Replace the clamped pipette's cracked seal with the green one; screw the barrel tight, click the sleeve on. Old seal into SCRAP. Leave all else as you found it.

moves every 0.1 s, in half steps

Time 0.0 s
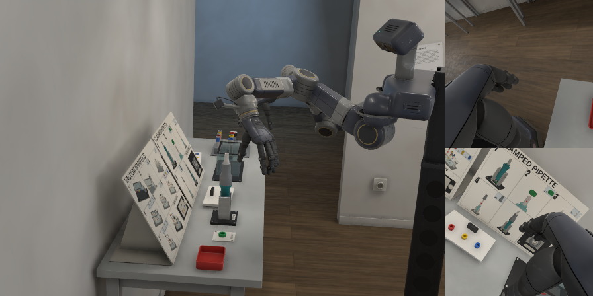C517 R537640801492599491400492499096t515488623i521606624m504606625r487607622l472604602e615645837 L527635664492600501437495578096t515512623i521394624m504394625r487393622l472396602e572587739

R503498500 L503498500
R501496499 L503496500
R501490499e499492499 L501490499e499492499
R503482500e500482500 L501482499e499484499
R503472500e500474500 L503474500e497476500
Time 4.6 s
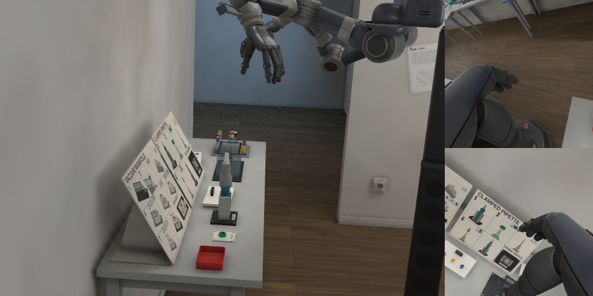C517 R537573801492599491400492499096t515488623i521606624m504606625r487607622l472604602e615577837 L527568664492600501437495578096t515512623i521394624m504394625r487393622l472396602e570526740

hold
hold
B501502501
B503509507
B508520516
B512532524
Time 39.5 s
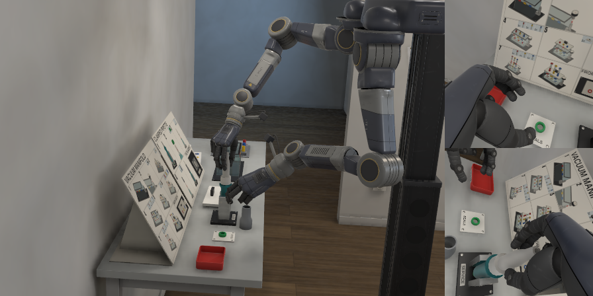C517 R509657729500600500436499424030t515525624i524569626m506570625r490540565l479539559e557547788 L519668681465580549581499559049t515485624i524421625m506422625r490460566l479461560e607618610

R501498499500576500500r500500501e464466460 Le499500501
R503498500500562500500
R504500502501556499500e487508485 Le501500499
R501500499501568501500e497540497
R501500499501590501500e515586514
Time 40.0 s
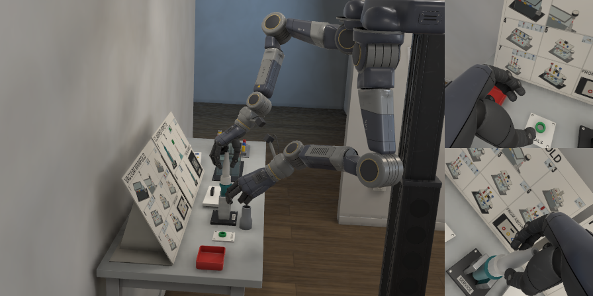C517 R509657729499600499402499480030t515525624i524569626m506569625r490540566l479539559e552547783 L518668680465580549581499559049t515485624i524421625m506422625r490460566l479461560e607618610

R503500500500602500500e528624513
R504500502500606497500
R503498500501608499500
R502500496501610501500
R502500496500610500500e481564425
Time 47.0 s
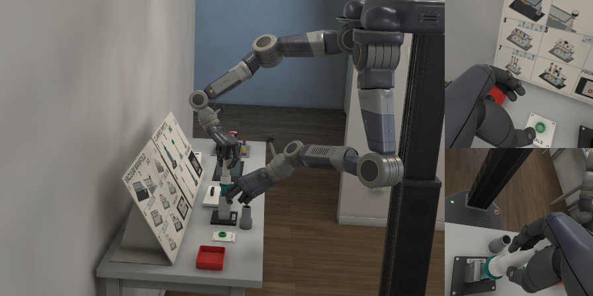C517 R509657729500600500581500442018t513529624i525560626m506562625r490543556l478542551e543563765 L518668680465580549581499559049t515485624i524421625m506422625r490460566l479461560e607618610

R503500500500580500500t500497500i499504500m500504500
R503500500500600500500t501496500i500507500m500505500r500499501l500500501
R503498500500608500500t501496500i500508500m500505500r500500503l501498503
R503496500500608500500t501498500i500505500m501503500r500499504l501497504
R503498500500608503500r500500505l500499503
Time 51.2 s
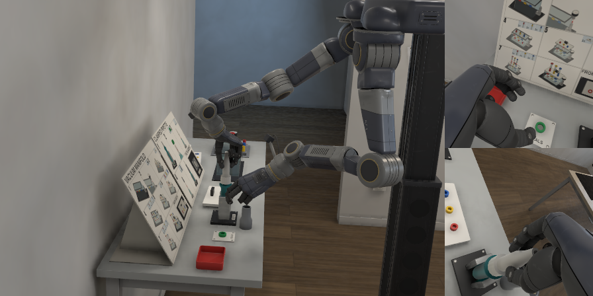C517 R509657729500600500580500560018t515529624i524561626m506561625r490541564l479540558e551590749 L518668680465580549581499559049t515485624i524421625m506422625r490460566l479461560e607618610

R503500500500492500500t501511497i499493498m500495498r500500497
R503498500500468500500r500500497l501500498
R503498500500440500500l501501498
R501498501500414500500t500511497r500500497l500500498
R501498501500398500500l500500498e513498547
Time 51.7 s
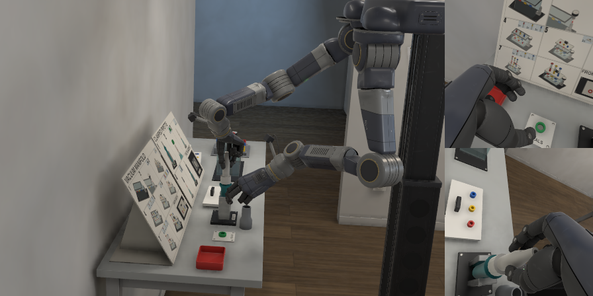C517 R509657729500600499548500588017t516529624i524561626m507561625r490540560l479540554e553592753 L518668680465580549581499559049t515485624i524421625m506422625r490460566l479461560e607618610

R501498501501394501500t499513497i499492498m499495498r500501497l500500498
R501496501501394501500t499514496m499494498l500501498e516484566
R503496500500392500500i498492497r500501498
R503496500500392500500r500501498l500501499e518462577
R501496499500394500500l500501499
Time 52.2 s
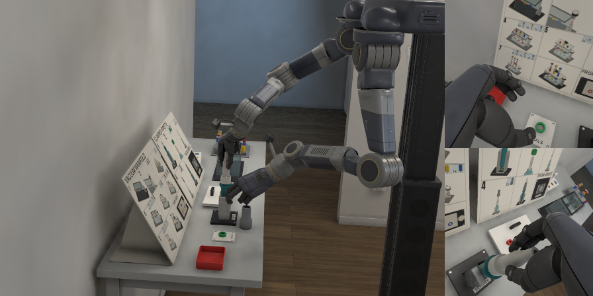C517 R509656729500600500448500586016t516530624i524561626m506560625r490541557l478541552e558586773 L518668680465580549581499559049t515485624i524421625m506422625r490460566l479461560e607619610

R503496500500394500500e523438579
R503496500500392500500r499502499
R503496500500392500500e523420568
R503496500500392500500
R503496500499394499500t498512496i499490497e500404533
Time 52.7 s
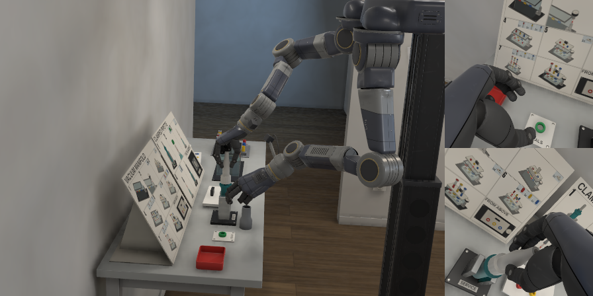C517 R509656729500600501400500498016t517531624i524562626m506561625r490543556l478542551e564566792 L518668680465580549581499559049t515485624i524421625m506422625r490460566l479461560e607618610

R503496500499396499500
R501496499497398500500
R500494497497404500500
R497492497499410501500m500491497e447440440
R500492497499406501500e464488457
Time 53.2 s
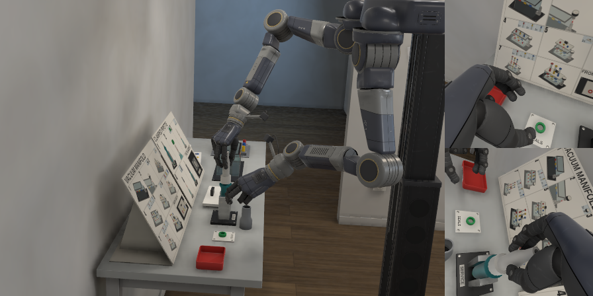C517 R509656729499600501444500417016t515530624i524561626m506561625r489543556l478542551e553542784 L518668680465580549581499559049t515485624i524421625m506422625r490460566l479461560e607619610

R501492499499398499500e475516469
R501492499500392497500e480546475 Le501500504
R501492499501392499500e484564474
R503492500501406499500e486564470
R503496500501426499500t499513497i498493498m501494497e484558464
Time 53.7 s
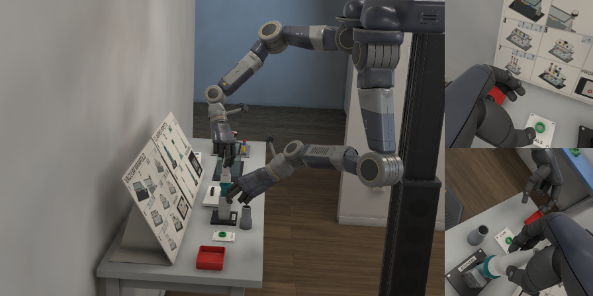C517 R509655729499600500537500407016t515529624i524560625m506561626r489543556l478542551e548554777 L518668680465580549581499559049t515485624i524421625m506422625r490460566l479461560e607618610

R503500500501454499500
R503498500500482500500
hold
hold
Rt502514496m499493497
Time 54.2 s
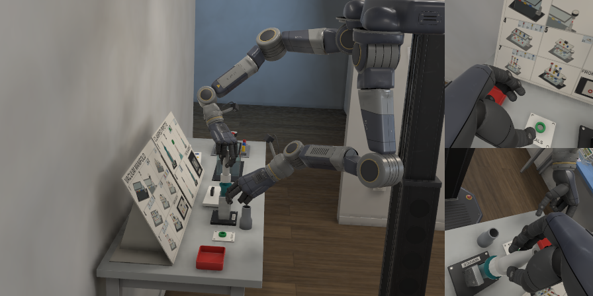C517 R509655729500600500556500417016t513529624i524560626m507561625r489543556l478542551e547558774 L518668680465580549581499559049t515485624i524421625m506422625r490460566l479461560e607619610

Lt500504501i498495501m500507497
Lt500513501i496485501m499521486
Lt500521500i494478500m499532467
Lt500522498i494479497m500525459
Li495488497m501514468
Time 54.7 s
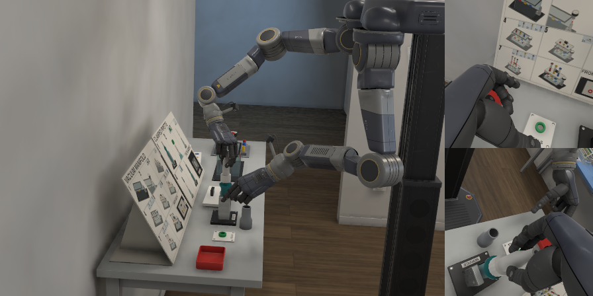C517 R509655729500600500556500417016t514529624i524560626m506561625r489543556l478542551e547558774 L518668680465580549581499559064t515504625i518399626m505453594r490460566l479461560e607619610

hold
Lt500503499m501502493
Lm500500495
Lm500500496
hold
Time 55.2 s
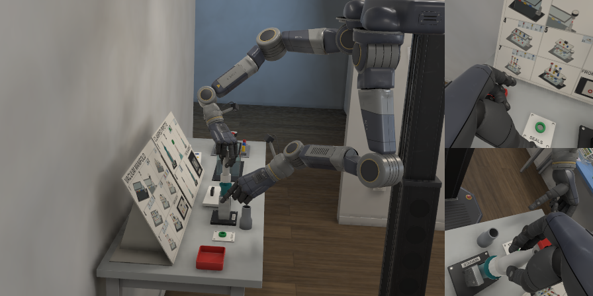C517 R509655729500600500556500417016t514529624i524560626m506561625r489543556l478542551e547558774 L518668680465580549581499559071t515512623i516395624m506456575r490460566l479461560e607619610

hold
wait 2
R501484499 Lt500494502i499502501
R501466499 Lt500484501i499511501
R503454500500506500500 Lt500484501i499512501
R503448500500514500500 Li500513500
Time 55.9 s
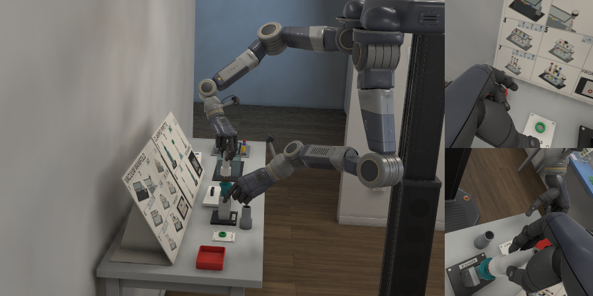C517 R509648729499600500553500415016t514529624i524560626m506561625r489543556l478542551e548553776 L518668680465580549581499559050t515497625i515407625m506457574r490460566l479461560e607619610

R504448504500518500500 Lt500490500i500512500
R506454513500520500500 Lt500486500i500512500
R510468529500522500500t503514496 Li500513500
R513482547500524500500 Lt500496500i500503500
R520492568500530500500 Li500502500
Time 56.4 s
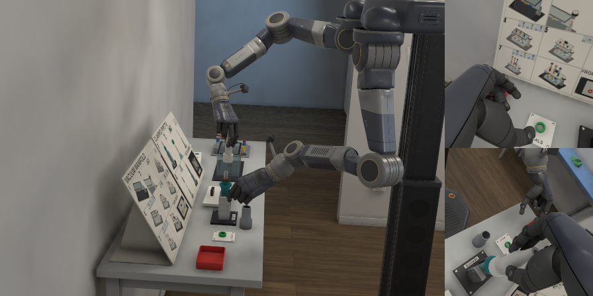C517 R511639738499600500533500406016t516529624i524560626m506561625r489543556l478542551e555544786 L518668680465580549581499559030t515484624i515421625m506457574r490460566l479461560e607619610

R525496585500534500500 Lt500501500i500502500
R526500592499534499500 Lt501494499i501509499m500500498r500500499l500500499
R526500592499534499500 L503498503t500499500i500501500m500499500r499500500l500501500
R525498588500532500500 L499492517500504500500t501493499i501506499m500500499r500500499l500500499
R524498581501530499500t500514496 L497486535501508501500t500501500i500498500m500500501r500500501l500500501
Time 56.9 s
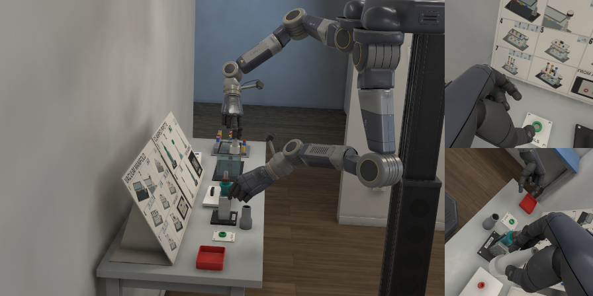C517 R518639763500600500501500400016t516529624i524560626m506560625r489543556l478542551e572542800 L518666684466580550582499557024t515481624i515427625m506456573r490460565l479461559e607619612

R518500562501524499500 L493476558501512501500i500499500
R513500542500518500500 L489470577504516502500t500502501
R507498520 L488466586504518502500
L488466586503518503500
R502498496503500500500 L488466586503518503500
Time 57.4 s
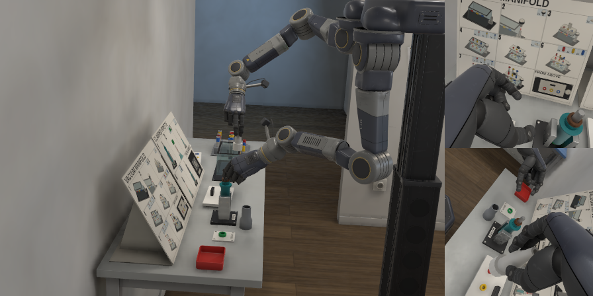C517 R520639771500600500490500400016t515529624i524560626m506561625r489543556l478542551e579542804 L515658706473578557590500544027t515482625i515424625m506456574r490460566l479461560e606622628

L489468580504518502500
L493474560504514502500
L497482538503508503500
L500490518501504501500
L501494504
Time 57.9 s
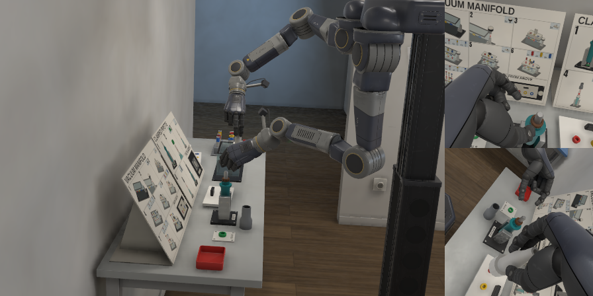C517 R520639771500600500490500400016t515529624i524560626m506561625r489543556l478542551e579541804 L513653719478577560594500535027t515482625i515424625m506456574r490460566l479461560e604621640

hold
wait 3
L502500496
R502498496 L503500495
hold
hold
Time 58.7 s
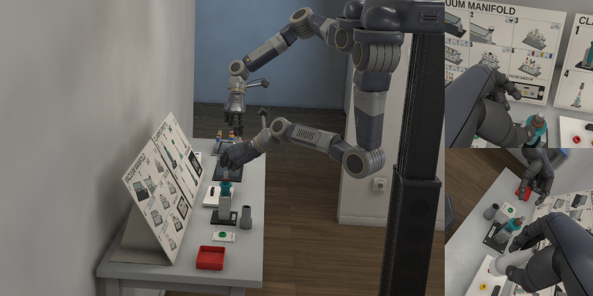C517 R520639771500600500490500400016t515529624i524560626m506561625r489543556l478542551e579541804 L513653719477576560594500535027t515482625i515424625m506456574r490460566l479461560e604621640

hold
hold
L498512504t500496499i500501500l500500499
Rt499513496i498492497 L495524512t500491499i500506500m500500499r500499498l500500498
L495534518t500496499i500501500m500500501r500499500l500500499e500496530
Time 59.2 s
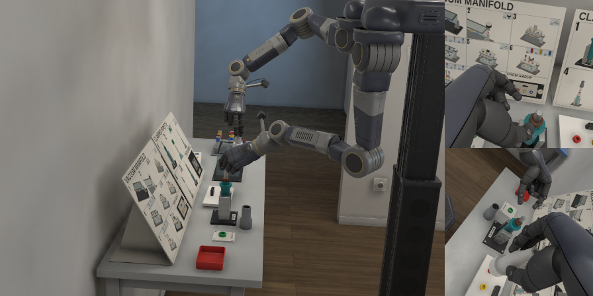C517 R520639771500600500490501400016t515529624i524560626m506561625r489543556l478542551e579541804 L512657721477576560594500535020t515477624i515427625m506456574r490460565l478461559e603621641

L493542522t500494499i500506499m500500499r500500499
L493546525t500504500i500499500m500500501r500500501
L492544521
L495534518
L498524513501500501500
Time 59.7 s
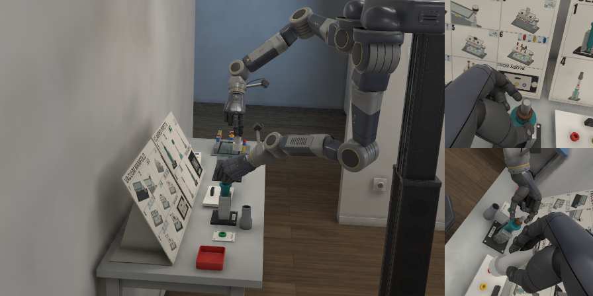C517 R520639771500600500490500400016t514529624i523559625m506561625r489543556l478542551e579541804 L510669728478576561594500535023t515479624i515427625m506457574r490460566l478461559e602619650

L500512506
Rt502514496
hold
hold
Lt500496500i500503500
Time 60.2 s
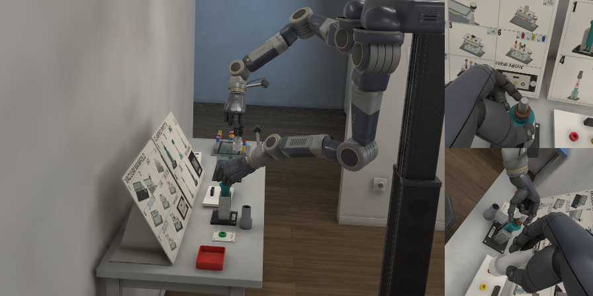C517 R520639771500600500490501400016t515529624i523560625m506560625r489543556l478542551e579541804 L510670728477576561594500535023t515480624i515427625m506457574r490460566l478461559e602619651

Li500504500
Lt500496500
Lt500497500i500504500
Lt500497500i500504500
hold
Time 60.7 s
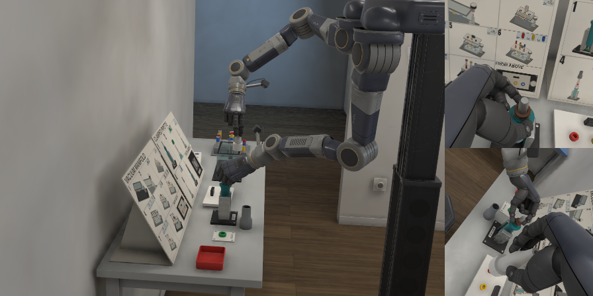C517 R520639771500600500490500400016t515529624i523560625m506560625r489543556l478542551e579541804 L510670728477576561594500535015t515474624i516433625m506457574r490460566l478461559e602619651

Lt500497500i500504500
Lt500497500i500504500
Li499499500
Lt500501500i500501500
Lt500497499i500505499m500500499r500500499
Lt500492498i501510498m500500497r500500497l501499498
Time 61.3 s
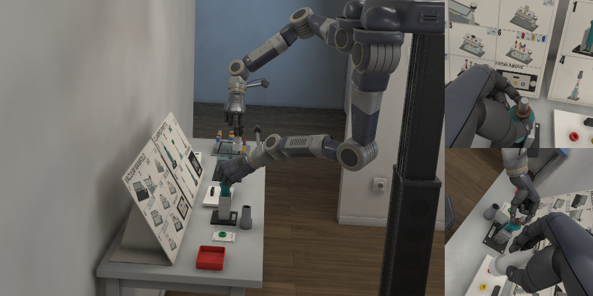C517 R520639771500600500490500400016t515529624i523560625m506560625r489543556l478542551e579541804 L510670728477576561594500535012t515473624i515434626m506456574r490460566l478461559e602619651

L503496497t500489498i501512497
L503484497m500500497r500500497l501499497
L503470497t501490498i502511497m500500497r500500497
L503460497m500500497l500500498
L503456497i502511497m500500497r500500497l500500498
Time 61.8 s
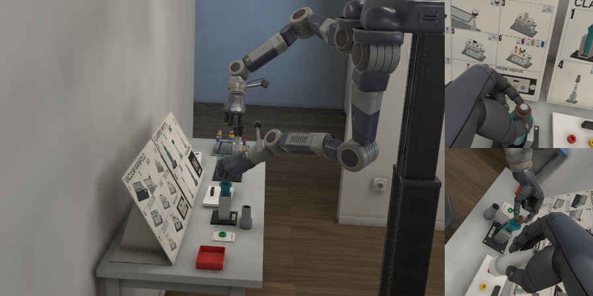C517 R520639771500600500490500400016t515529624i523560625m506560625r489543556l478542551e579541804 L510664728477576561594500535010t515471624i516435625m506456570r490460562l479460556e602619650

L501450499499498499500m500500497r500500497l500500498
L502450496499496499500
L501458489499496499500m500500497r500499497l500499498
L499472474499496499500
L494484452496494498500m500500497l500499498
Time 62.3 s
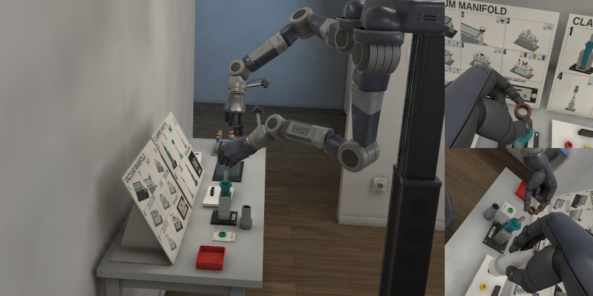C517 R520639771500600500490500400016t515529624i523560625m506560625r489543556l478542551e579541804 L509653725476577559593499538010t515471624i516436625m507456565r490459558l479459553e602620649

L490496426496494498500m500499498r499499499
L489506410496494498500
L488514403496492498500
L488522403495490497500m500499499r500499499
L488530406495490497500
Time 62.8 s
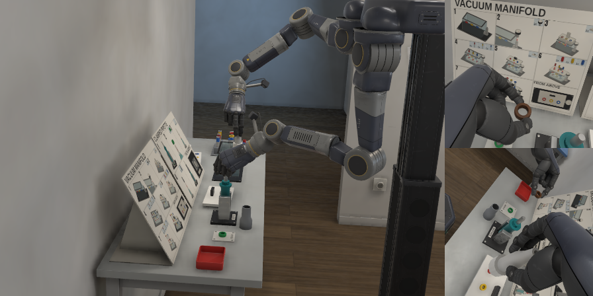C517 R520639771500600500490501400016t515529624i523560625m506560625r489543556l478542551e579541804 L506656701474581553589499545011t515471624i516436625m507455563r490458557l478459551e604622636

L488532409495490497500
L488534409495492497500
L489536407495492497500
L488536406496490498500
L489538407496490498500
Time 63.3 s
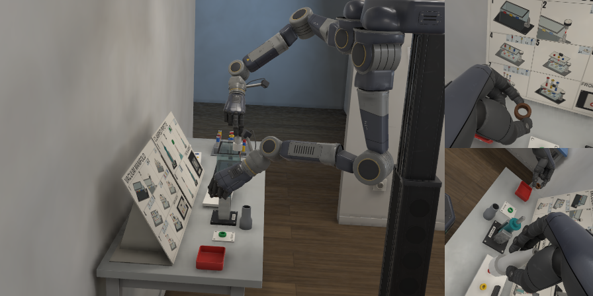C517 R520639771500600500490500400016t515529624i523560625m506560625r489543556l478542551e579541804 L502666676472584547585499552011t515471624i516436625m507455563r490457556l478459551e608621626

L489540410495490497500
L489548416495490497500
L491558424495490497500
L493570442495490497500
L495576459495490497500
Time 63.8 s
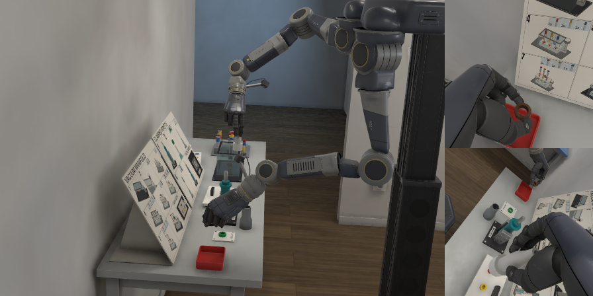C517 R520639771500600501490501400016t515529624i523560625m506560625r489543556l478542551e579541804 L499681654471587540580499560011t515471624i516436625m507455563r490457556l478459551e609621627

L498564477495492497500
L502544490
L503520497
hold
L501498499
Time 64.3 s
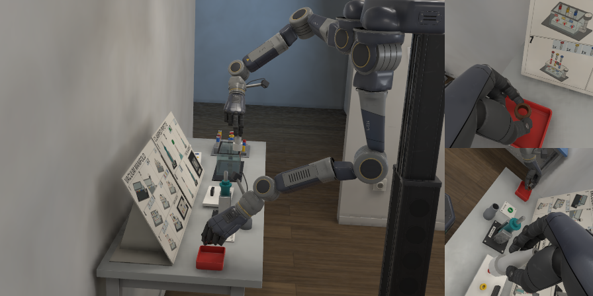C517 R520639771500600500490500400016t515529624i523560625m506560625r489543556l478542551e579541804 L498692651471588537578500563011t515471624i516436625m507455563r490457556l478459551e607622631

hold
L501502499500498500500
L502514496500494500500
L500526494500492500500
L500534494
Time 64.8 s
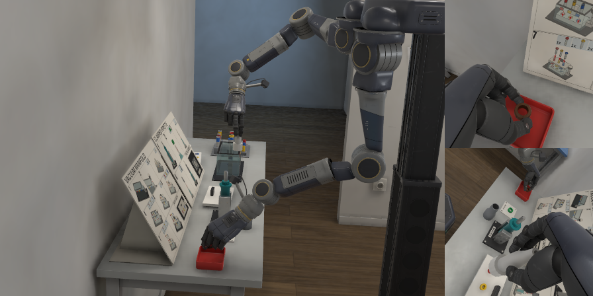C517 R520639771500600500490501400016t515529624i523560625m506560625r489543556l478542551e579541804 L498696651469588535575500566011t515471624i516436625m507455563r490457556l478459551e605622634

L502536496
L502532496
L503526497
L503516497
hold
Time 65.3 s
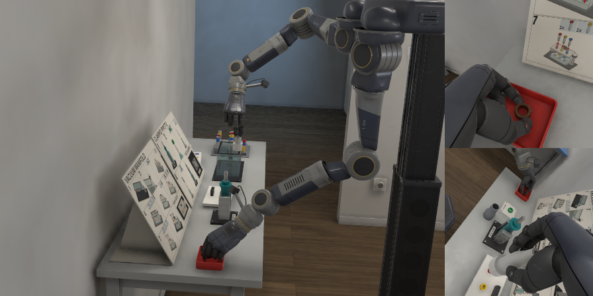C517 R520639771500600500490500400016t515529624i523560625m506560625r489543556l478542551e579541804 L498703650469588536575500566011t515471624i516436625m507455563r490457556l478459551e602621639

hold
L503498497
Lt501492498i501508498
Lt500497499i500503499
L501496499t500501500i500499500
Lt500502500i500498500
L501494499t500503500i500497500
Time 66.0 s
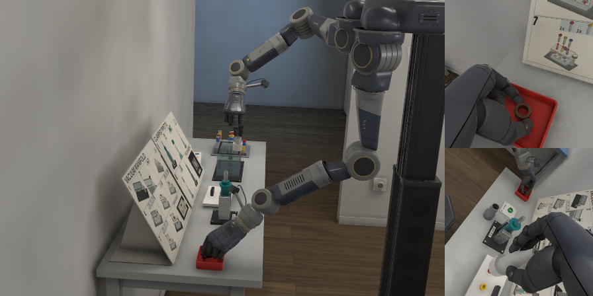C517 R520639771500600500490500400016t515529624i523560625m506560625r489543556l478542551e579541804 L498703650469588535575500566014t515473624i515434625m507455563r490457556l478459551e602621639

L501484499t500504500i500496500
L501470499t500504500i500496500m500501505r500500503l500501502
L503454497m500502507r500501504l500502505
L503442497m500501508r500502507l500501504
L503448500m500501507r500501504
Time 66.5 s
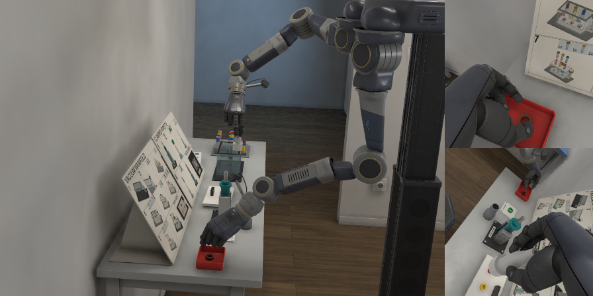C517 R520639771500600500490500400016t515529624i523560625m506560625r489543556l478542551e579541804 L498691650469588535575500566019t515477624i515429625m507456570r490459562l478460555e606622632

L503464500r500499503l500500502
L501482499m500500502r500500502
Lm500500501r500500502
Ll501500502
Lr500500502
Li500499500
Lt499504501i499495501l500500501
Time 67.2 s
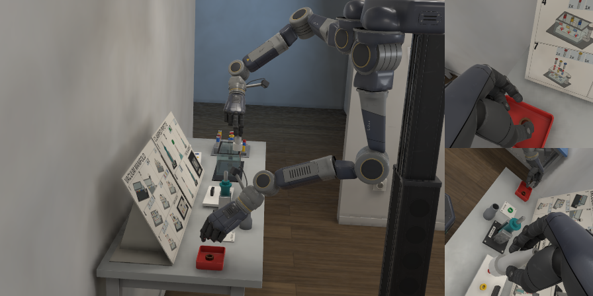C517 R520639771500600500490500400016t515529624i523560625m506560625r489543556l478542551e579541804 L498688650469588535575500566020t515477624i515429625m507457574r490459566l479460559e607622630

Lt499514502i499484502l500501501
Rt500514496i499493498 Lt500526500i500474500r500501500
Lt500529498i500472497
Lt501522497i501481496
hold
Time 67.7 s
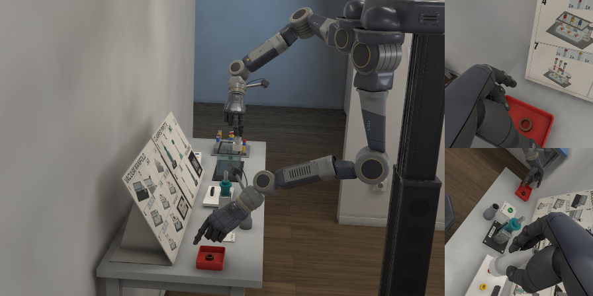C517 R520639771500600500490500400016t514529624i524560626m506561625r489543556l478542551e579541804 L498688650469588535575500566068t515510624i515396624m507457574r490460566l479461560e607622630

hold
hold
Li500499500
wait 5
L506500519497506500500t500488501i500515502
L512500543493512498500t500484500i500518498
L516502569492520497500t500485498i500516496
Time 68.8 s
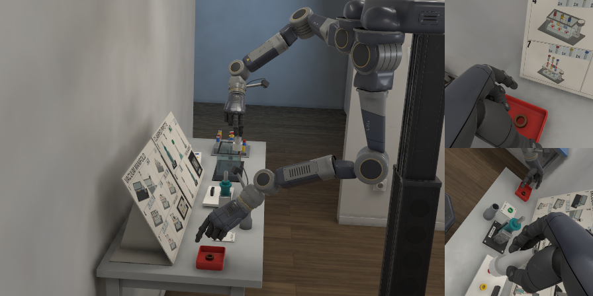C517 R520639771500600501490501400016t514529624i524560626m506561625r489543556l478542551e579541804 L499688655472589534578501562055t516502624i515407625m507457574r490460566l479461560e607622630

L519504587489526494500t500490493i500513485
L520504597488528492500t500489486i501512485
L522506599488530492500t500490485i501510488
Rt502514496 L520508595489530494500t500490489i500503496
L518510583488528495500t500495495i500502499e485496546
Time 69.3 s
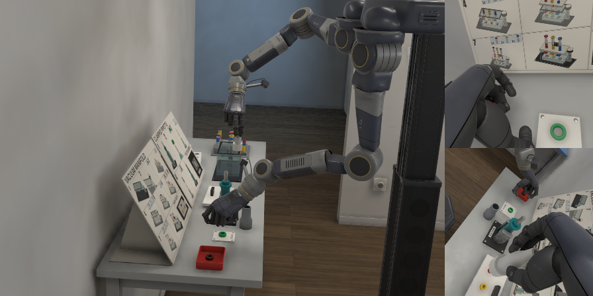C517 R520639771500600500490500400016t514529624i524560626m506561625r489543556l478542551e579541804 L505691681486594530592501539029t516484608i516424608m507457574r490460566l479461560e603621638

L514516560490524495500t500497498i500501500
L511522539493518495500i500503499
L506528519495514497500i500501500
L504530513496512498500i500499500
L503518503i500499500
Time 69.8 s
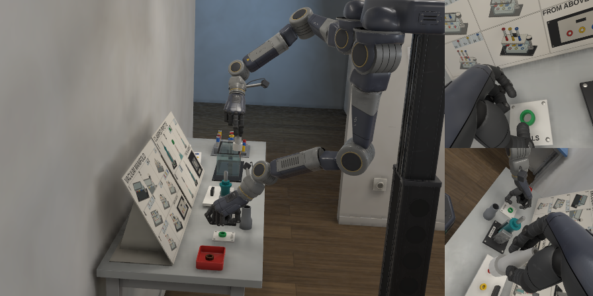C517 R520639771500600500490500400016t515529624i524560626m506560625r489543556l478542551e579541804 L507698692494597524597500523025t516481606i516426607m507457574r490460566l479461560e599620646

L501504499i500499500
L503500497500500500500
hold
L501500499
L502516496
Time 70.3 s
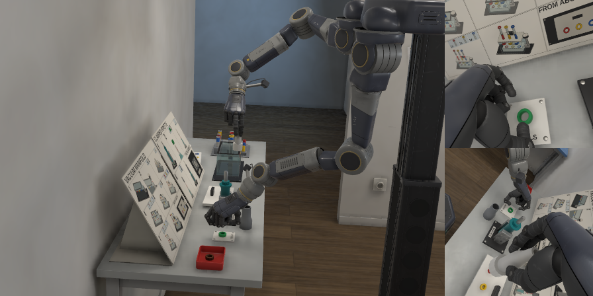C517 R520639771500600500490500400016t515529624i524560626m506560625r489543556l478542551e579541804 L507699692494597524598500522025t516481606i516425607m507457574r490460566l479461560e599620647

L500534494
L502538496
L501532499
L503524497
L502516496
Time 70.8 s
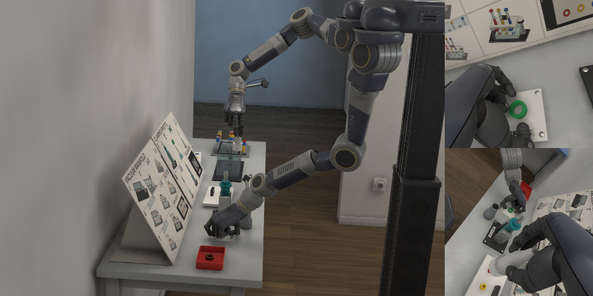C517 R520639771500600500490500400016t515529624i524560626m506560625r489543556l478542551e579541804 L507708692494597524598500522025t516481606i516425607m507457574r490460566l479461560e595619650

L503508497
Lt501500500
hold
hold
Lt501496501i500505501
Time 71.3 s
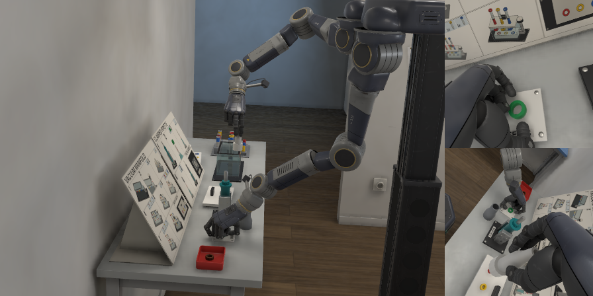C517 R520639771500600501490501400016t515529624i524560626m506560625r489543556l478542551e579541804 L507708692495597524598500522025t516481606i517425607m507457574r490460566l479461560e594619651

hold
hold
Li500505500
Li501505500
Lt500501500i501505500
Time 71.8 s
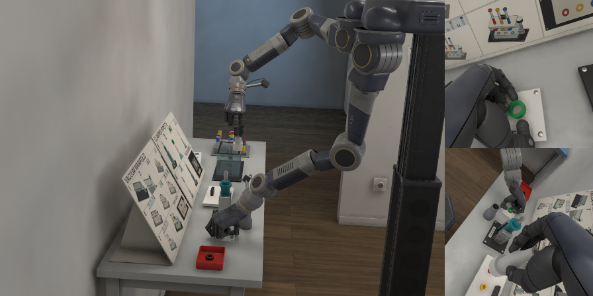C517 R520639771500600500490500400016t515529624i524560626m506560625r489543556l478542551e579541804 L507708692495597524598500522018t517478606i517433607m507457574r490460566l479461560e594619651

Lt499503501i500505501
Li500504501
Li500504500
Rt500514496 Li500505500
Li501505500
